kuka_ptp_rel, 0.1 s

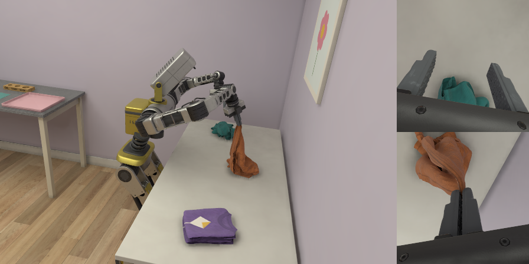R joints 118 14 -94 84 -80 79 -59, 497 25 1074, 37 18 -91, 68 61 39, 2. L joints 110 89 -84 111 -62 95 -76, 351 343 1031, 15 -40 -90, -95 21 -25, 66. Torso joints 334. Base. Camera 514 -1608 1735, -13 90 -41, 98 18 8

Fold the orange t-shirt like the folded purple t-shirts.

R: PTP_REL {A1 -0.50, A2 0.62, A3 -0.41, A4 3.38, A5 0.14, A6 -0.04, A7 2.70}
R: GRIP(0.0)
